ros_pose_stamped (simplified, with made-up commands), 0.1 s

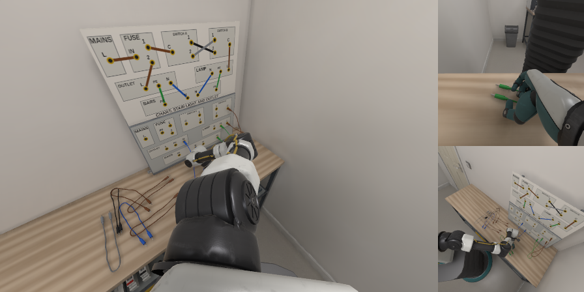R 9 -573 29, -50 -23 -83, -39 92 -2, 12, tips 17 28 106, 17 66 108, 7 44 74, -10 40 66, -22 39 60. Base. Head -84 43. Camera -3 -90 750, 8 -73 -68, -99 -10 0
pose: {position: {x: 0.0094, y: -0.5735, z: 0.0286}, orientation: {x: 0.188, y: -0.939, z: 0.067, w: 0.280}}
gripper: {position: 0.0117}
thumb: {thumb_x: 0.0172, thumb_y: 0.0281, thumb_z: 0.1061}
index: {index_x: 0.0173, index_y: 0.0658, index_z: 0.1080}
middle: {middle_x: 0.0066, middle_y: 0.0438, middle_z: 0.0739}
ring: {ring_x: -0.0099, ring_y: 0.0403, ring_z: 0.0660}
little: {little_x: -0.0215, little_y: 0.0388, little_z: 0.0596}
base: {forward: 0.0000, left: 0.0000, turn_left: 0.000}
head: {pan: -1.467, tilt: 0.748}

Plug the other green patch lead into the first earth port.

pose: {position: {x: 0.0072, y: -0.5734, z: 0.0191}, orientation: {x: 0.203, y: -0.939, z: 0.061, w: 0.272}}
thumb: {thumb_x: 0.0171, thumb_y: 0.0280, thumb_z: 0.1061}
index: {index_x: 0.0168, index_y: 0.0664, index_z: 0.1078}
middle: {middle_x: 0.0066, middle_y: 0.0432, middle_z: 0.0735}
ring: {ring_x: -0.0099, ring_y: 0.0404, ring_z: 0.0661}
little: {little_x: -0.0212, little_y: 0.0389, little_z: 0.0589}
base: {forward: 0.0000, left: -0.0001, turn_left: 0.000}
head: {pan: -1.465, tilt: 0.748}
